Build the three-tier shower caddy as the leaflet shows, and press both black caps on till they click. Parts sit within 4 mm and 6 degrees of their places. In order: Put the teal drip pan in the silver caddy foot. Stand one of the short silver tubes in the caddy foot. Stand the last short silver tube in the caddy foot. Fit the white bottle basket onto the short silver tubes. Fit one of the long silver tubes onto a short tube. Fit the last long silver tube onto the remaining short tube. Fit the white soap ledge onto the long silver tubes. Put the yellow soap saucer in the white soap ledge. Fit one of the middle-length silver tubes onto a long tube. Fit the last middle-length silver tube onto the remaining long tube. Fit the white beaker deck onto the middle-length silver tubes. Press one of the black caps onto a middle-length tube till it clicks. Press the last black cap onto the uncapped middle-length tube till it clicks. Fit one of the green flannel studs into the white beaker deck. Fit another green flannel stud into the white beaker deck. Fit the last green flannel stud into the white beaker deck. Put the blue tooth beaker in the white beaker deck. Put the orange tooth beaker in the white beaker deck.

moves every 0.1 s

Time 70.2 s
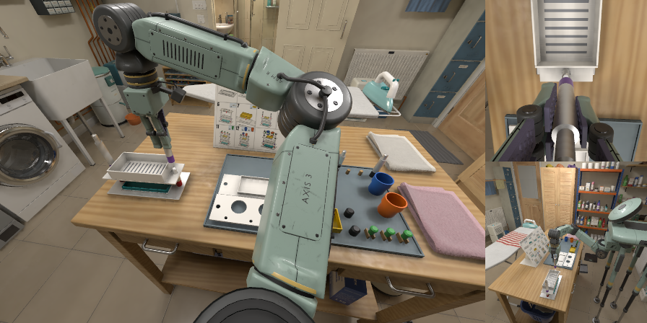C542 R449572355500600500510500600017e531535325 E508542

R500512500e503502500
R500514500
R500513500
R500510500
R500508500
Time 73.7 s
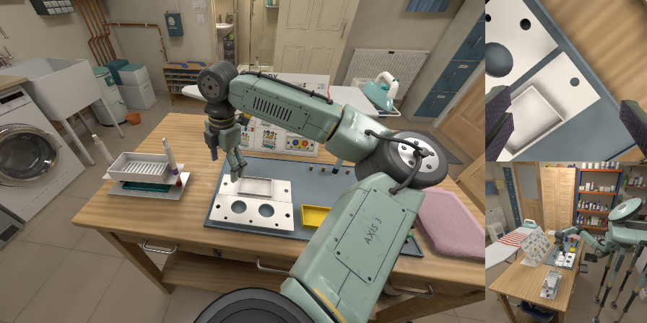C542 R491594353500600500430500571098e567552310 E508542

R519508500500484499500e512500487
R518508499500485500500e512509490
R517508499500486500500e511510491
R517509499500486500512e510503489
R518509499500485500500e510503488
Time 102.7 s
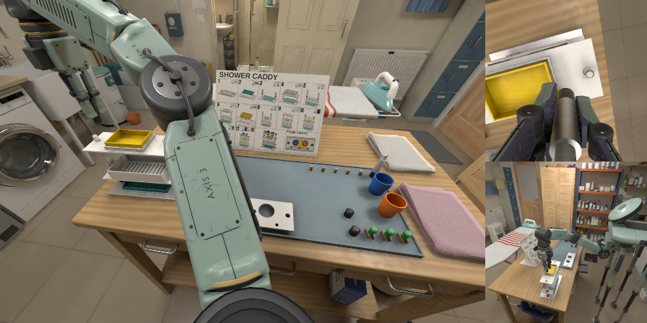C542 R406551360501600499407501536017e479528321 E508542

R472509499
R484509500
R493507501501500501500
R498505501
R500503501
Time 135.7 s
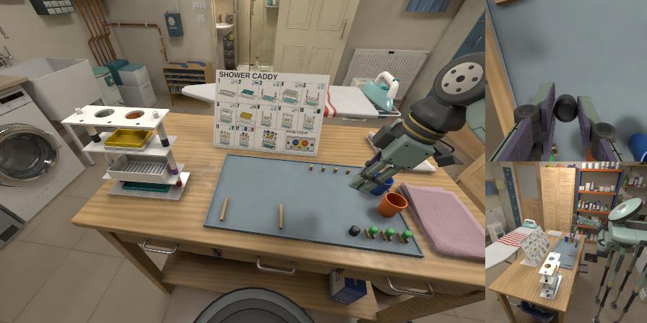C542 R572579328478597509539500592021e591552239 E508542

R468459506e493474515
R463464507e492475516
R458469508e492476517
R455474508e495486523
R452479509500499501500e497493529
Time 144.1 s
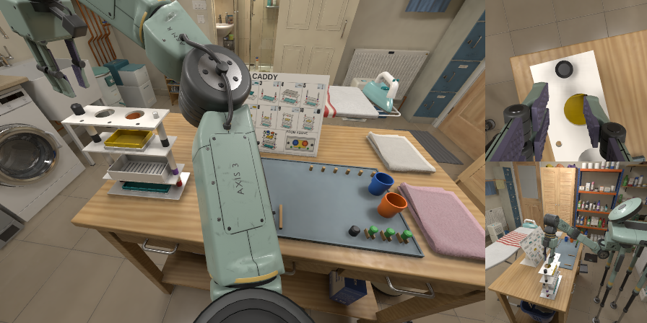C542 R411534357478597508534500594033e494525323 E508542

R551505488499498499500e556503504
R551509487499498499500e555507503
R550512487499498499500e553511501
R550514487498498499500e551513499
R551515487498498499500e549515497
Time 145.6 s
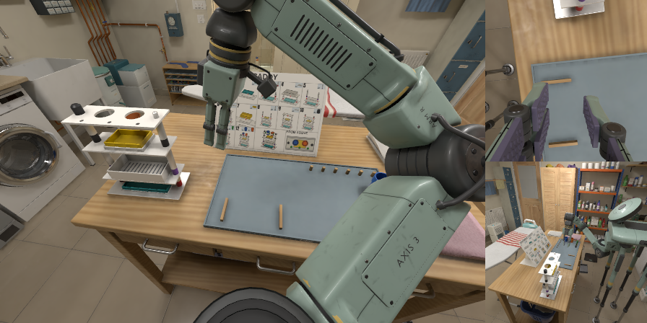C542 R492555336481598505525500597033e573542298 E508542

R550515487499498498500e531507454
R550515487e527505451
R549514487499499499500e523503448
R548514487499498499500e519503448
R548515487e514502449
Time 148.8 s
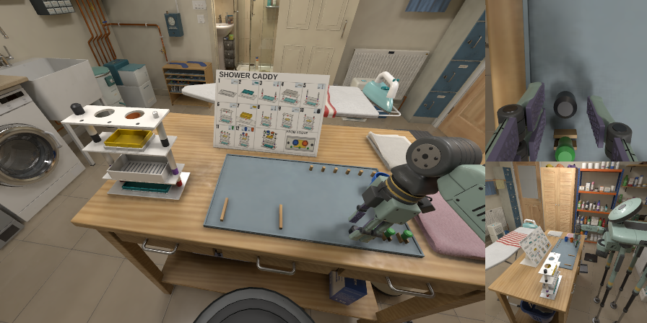C542 R577610314485599502515500599040e590563223 E508542

R500506500e500501498
Re499497498
hold
R500500500
hold
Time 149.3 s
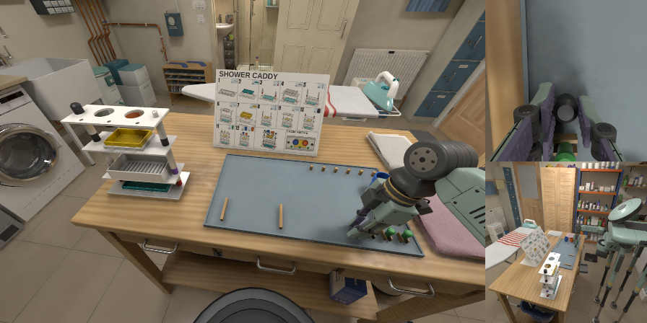C542 R577612314485599502515500599021e590562223 E508542

hold
R500496500
R499491500500500500490
R494484502
R487478504
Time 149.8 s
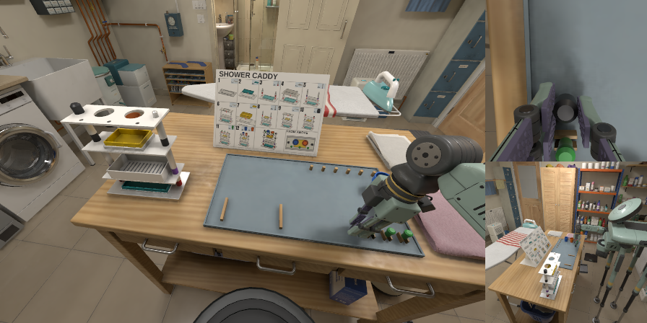C542 R576608314485599502515500599020e590560224 E508542

R477473508500499500500e500482511
R468472511e500479515
R462472513e499477520
R458473514e499479523
R456474514e498478526
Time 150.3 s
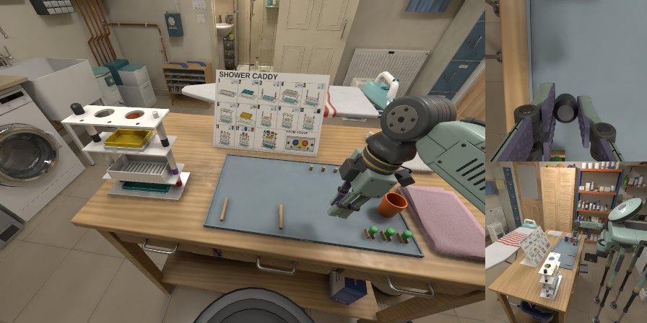C542 R558593320485599502514500599020e590550233 E508542

R455475515e496477528
R455476515500499501500e496481531
R454476515e499492539
R455476515e497491540
R456477515e495492542
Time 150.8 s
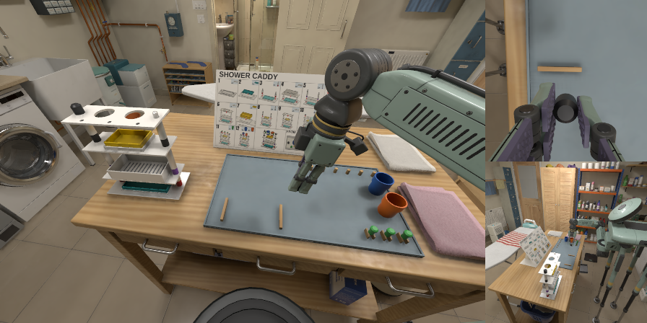C542 R533580328485599501513501599020e588540251 E508542

R455477515e492492544
R453477516500499500500e489494549
R454476516e485492549
R455477515e483494547
R454477515e479493546
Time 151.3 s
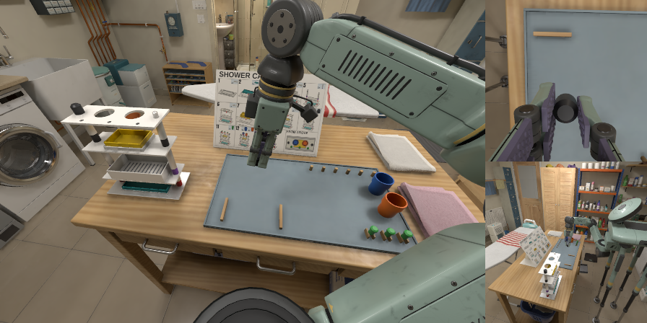C542 R509567336486599501512501599020e580536277 E508542

R454477515501499501500e475494546
R454476515e470492545
R456477515e468494543
R454477515e463493542
R454477515e460489535
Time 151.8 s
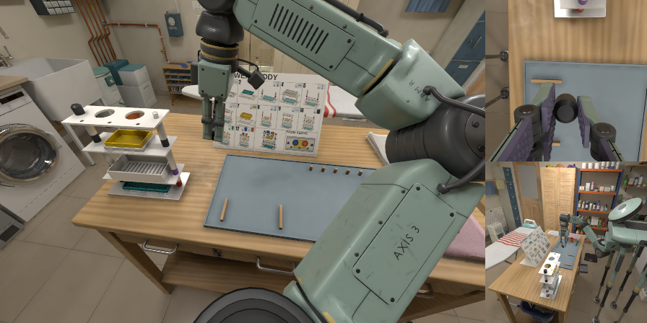C542 R484554344485599501511501599020e563532301 E508542

R455477515e457493534
R455478515501499500500
R455480515
R459481514e457491519
R466485511e463499519
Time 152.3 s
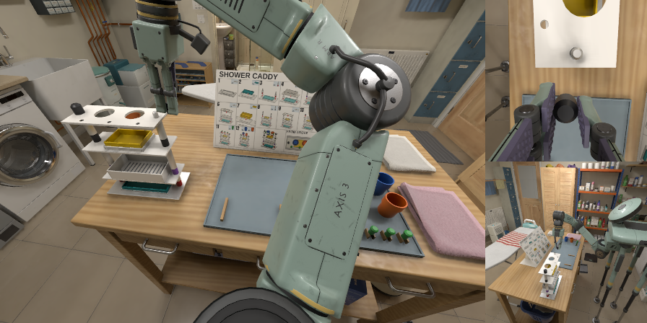C542 R460542352486599501510500599020e539526316 E508542

R473490510
R481494507
R488497504
R494499502
R498501501
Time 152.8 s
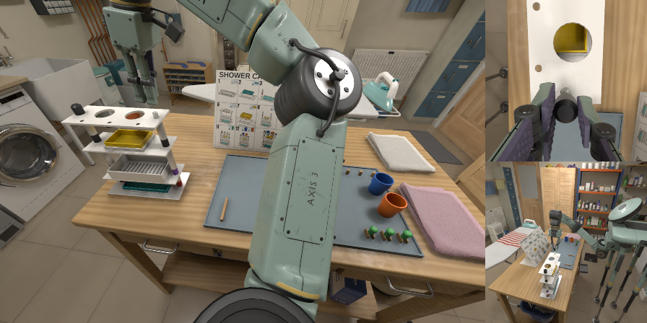C542 R450539355485599502510500599020e528526320 E508542

hold
R500500500
hold
hold
R500504500
R500507500
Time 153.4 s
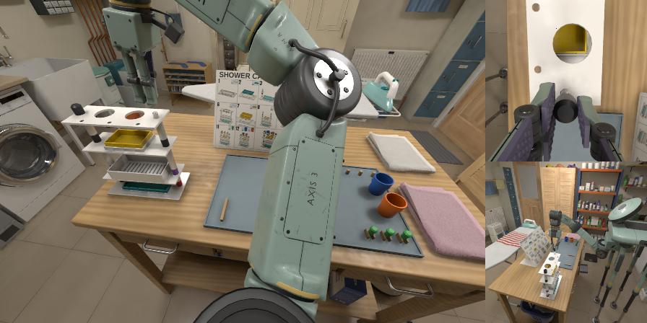C542 R450540355485599502510500599020e529526320 E508542

R500510500
R500511500
R500509500
R500507500
R500507500
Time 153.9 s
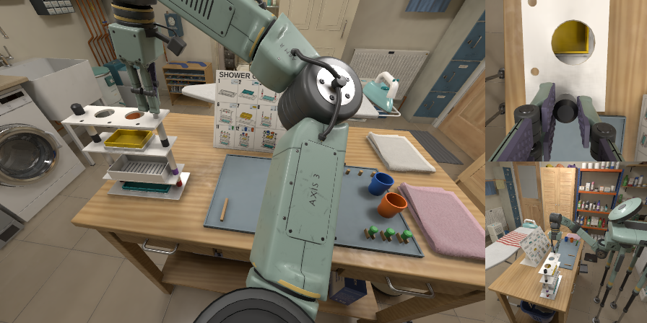C542 R450545355485599502510500599020e530529321 E508542

R500507500
R500508500e503502500
R500510500e504502500
R500509500e504503500
R500508500
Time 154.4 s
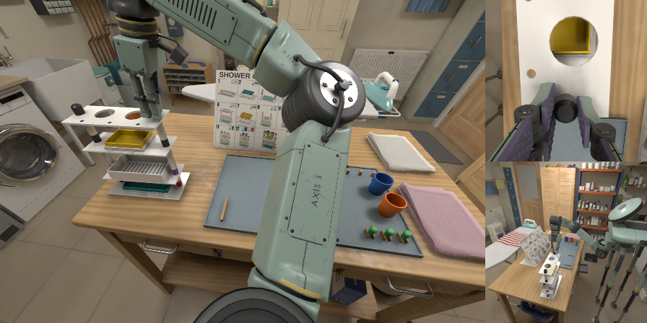C542 R450549355485599502511500599020e532530322 E508542

R499511501
R499513502499500500500
hold
hold
R499510502
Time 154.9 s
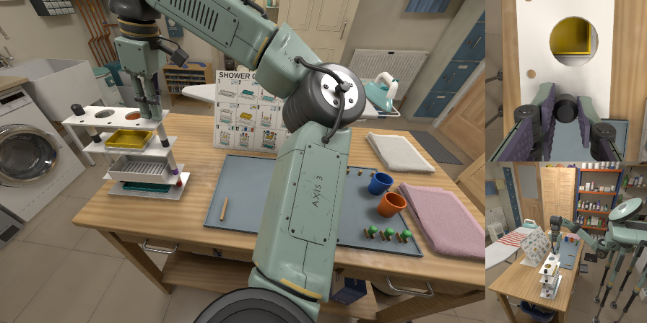C542 R450549355484599502510500599020e532531322 E508542

R500507502
R500503501
R500500501
R499498500
R500497500
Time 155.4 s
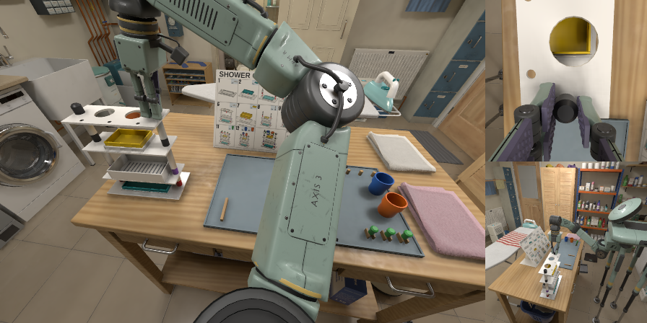C542 R450548355485599501511500599020e532531322 E508542

R500496499
hold
hold
hold
R500501500
R500503500500500500512
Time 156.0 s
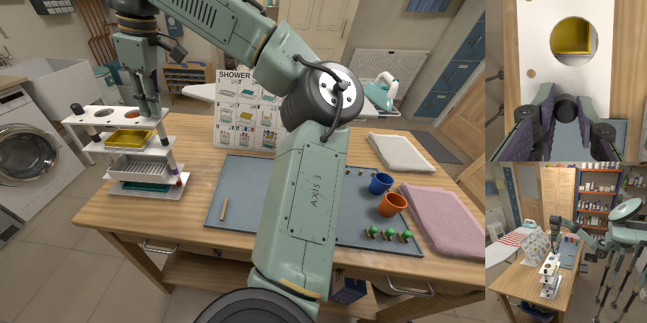C542 R450548355485599501510500599020e532530322 E508542

R500503500
R500502500
hold
hold
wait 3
R500496500
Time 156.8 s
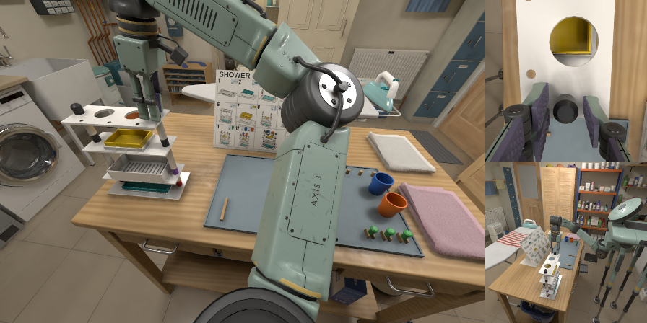C542 R450549355485599501511500599032e532531322 E508542

R501491500
R503484499e497490495
R508481497500501500500
R522491493500504500500
R537504489500507501500e537505486
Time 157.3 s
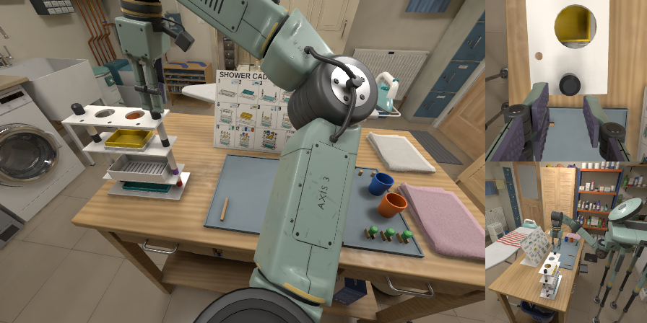C542 R457543353485599502514500599032e534528319 E508542

R547513486500508501500e549511482
R549516485500508501500e549514480
R547518485500508501500e547516478
R547520485499508501500e544518476
R547520485499508500500e542520473
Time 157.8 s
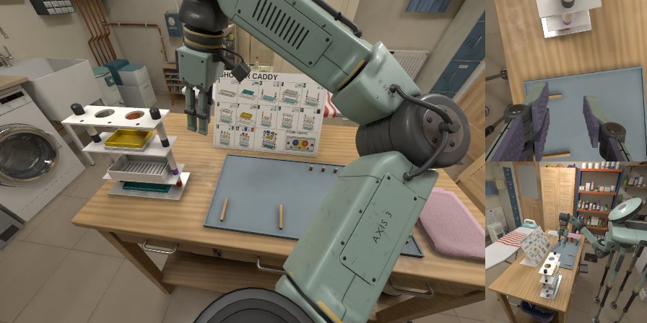C542 R482552345483598505529500596032e560536308 E508542

R548520485499508500500e540522471
R548519485500508501500e538521466
R547518485500508501500e536511455
R548519484500509500500e533511452
R548519484499509500500e529510449
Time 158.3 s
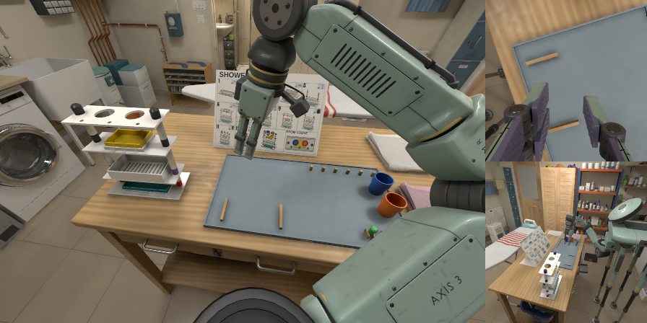C542 R508562337483598509544500590032e581545287 E508542

R547519486499508501500e524509447
R547519486500508500500e519506444
R547519485500508500500e515507445
R547518484500508500500e512513449
R547519485500508501500e507509447
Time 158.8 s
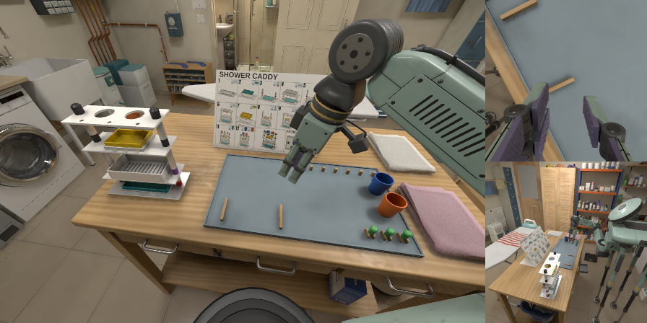C542 R534573328482598512557500582032e591551257 E508542

R547519486500508500500e504509450
R547518485500508500500e503517459
R548519485501508500504e500517459
R548519485501508500500e498516460
R547518484500509500500e497517465
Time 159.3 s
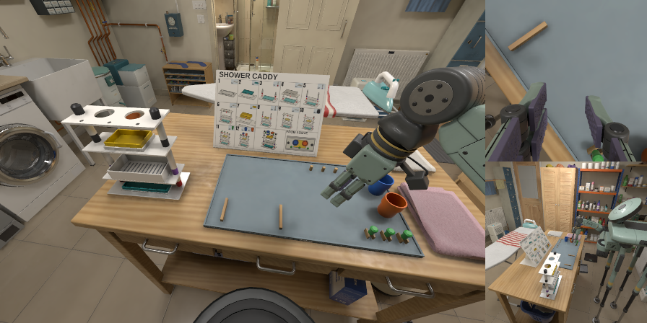C542 R560583320483597516569500572036e592559233 E508542

R548519485500509500500e497521470
R546520486501508500500e493510470
R542519487501507500500e491501471
R538519487500507500500e492502476
R529518491500505500500
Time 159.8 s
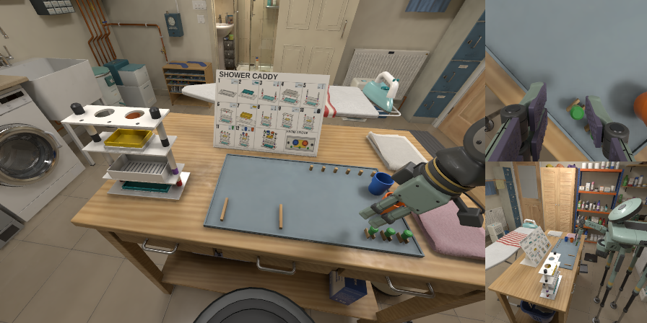C542 R582593313484597519579501562036e589564217 E508542

R520517494500504499500
R511512497
R505508498500501499500
R501505500
R500503500
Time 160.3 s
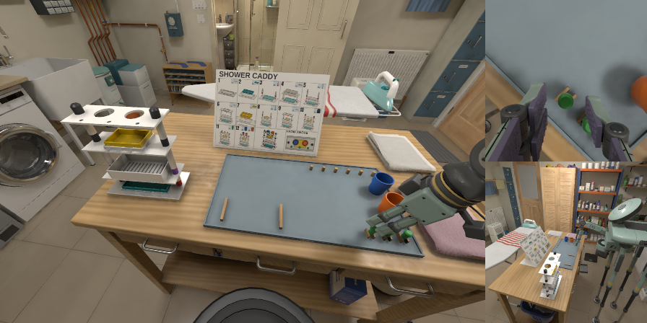C542 R587599312485597520580500560036e588569215 E508542

hold
hold
R500504500
R500509500
R500515500
R500518500e499508496
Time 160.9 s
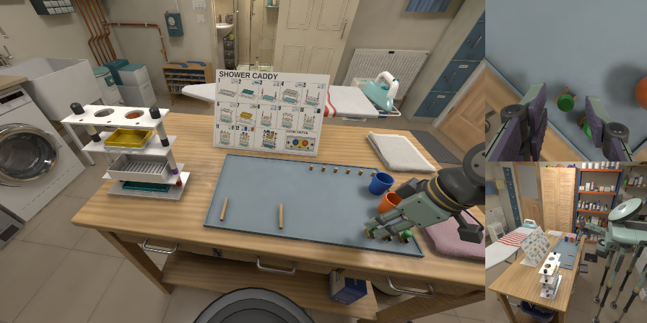C542 R587602312485597519580500560036e588571214 E508542

R500515500e499507496
R500510500500500500475e499503497
R500505500e500503500
R500503500e500501500
hold
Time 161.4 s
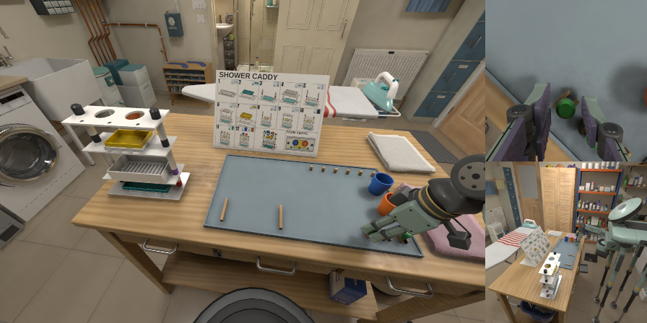C542 R587608312485597520580500560025e588574213 E508542

hold
hold
hold
R501500500500500500493
hold
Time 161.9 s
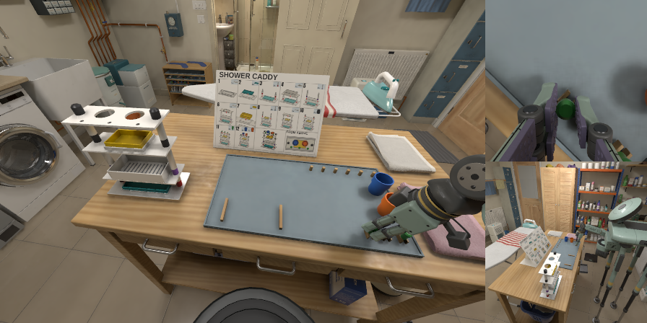C542 R587608312485597520580500560016e588573213 E508542

R500500500
hold
R500499500
R500496500
R500491500
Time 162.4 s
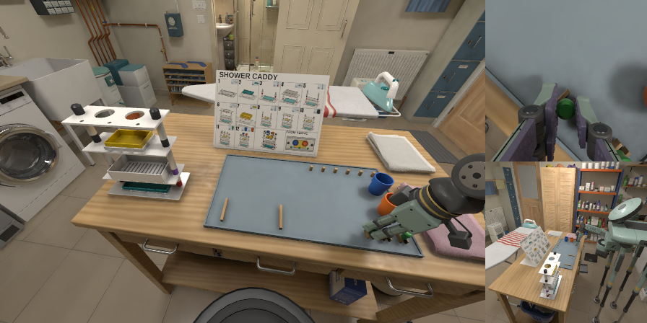C542 R587607312485597520580500560016e588573213 E508542

R499482500
R498473500
R493464502e501479507
R487458504e500472509
R477457505500499500500e500473511
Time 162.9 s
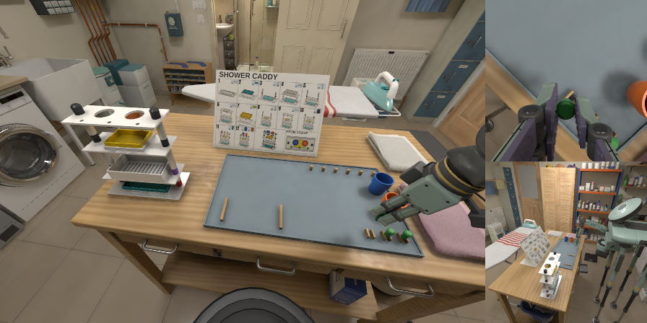C542 R583589313486597520580500560016e588563216 E508542

R469460507500498501500e500475512
R462464508500498501500e499473515
R457469509500498501500e499475516
R454475510500497501500e499477518
R452479511500497501500e498477520
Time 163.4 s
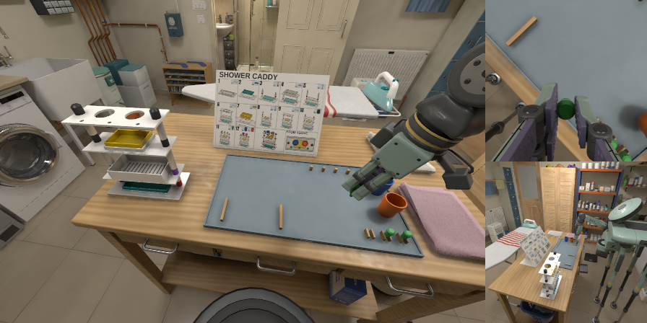C542 R561572317485597519578500563016e588550224 E508542

R450482511500497500500e497476522
R449483512500497500500e497477523
R450485511500498501500
R449486512501498501500e501489536
R448486512500497501500e504497546
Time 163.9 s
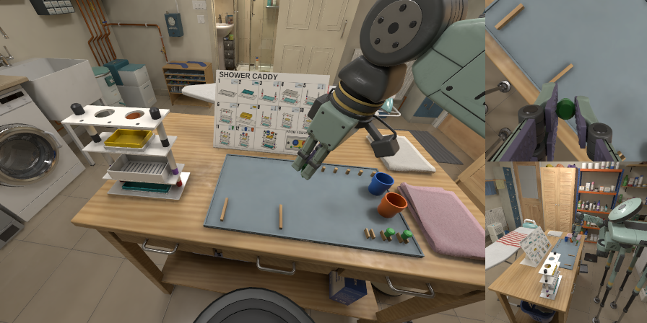C542 R533563324484597518575499567016e586538239 E508542

R449487512500497501500e501497550
R449486512500497501500e497495553
R450486511e493495555
R450486511500498501500e487493554
R450486511501497501500e482493555
